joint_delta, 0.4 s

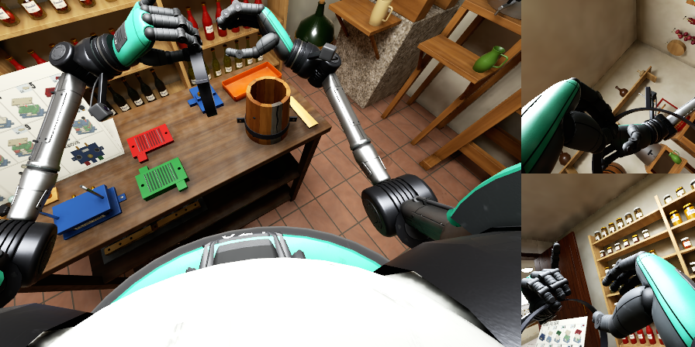R joints 25 12 -14 83 121 -53 -39, 521 -5 1209, -8 99 -11, 69 14 71, 40, tips 15 20 124, 21 74 125, 4 74 125, -13 75 122, -28 77 109. L joints 29 30 -20 91 136 -69 -97, 463 54 1225, 20 -92 -35, 29 40 -87, 0, tips 17 -41 122, 20 -53 119, 4 -50 122, -11 -46 114, -40 -122 85. Torso joints 418. Base. Head -8 62. Camera 66 -9 1458, 46 -7 -89, -14 -99 0

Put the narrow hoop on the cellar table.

R499462462462554528467501t500500500i500500500m500500500r500500500l500500500 L500501500501500501501500t500479490i500507497m501507496r500500500 B500500500
